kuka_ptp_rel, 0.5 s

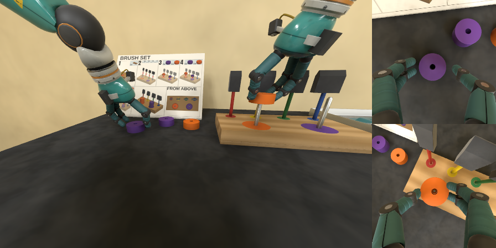R joints 98 82 -64 129 76 -72 145, 501 -188 124, 44 15 -89, 32 -95 0, 48, tips 0 -33 145, 12 32 147, -12 32 146. L joints 131 64 -123 113 -111 40 -19, 563 162 29, 44 -12 -89, -30 -95 -2, 72, tips 0 45 145, 12 -44 147, -12 -44 147. Torso joints 409. Base. Head 0 20. Camera 192 0 158, 94 0 -34, 0 -100 0

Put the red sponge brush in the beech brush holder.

R: PTP_REL {A1 -1.51, A2 -0.43, A3 -0.60, A4 0.24, A5 -2.03, A6 0.92, A7 0.64}
R: GRIP(32.6)
L: GRIP(72.8)
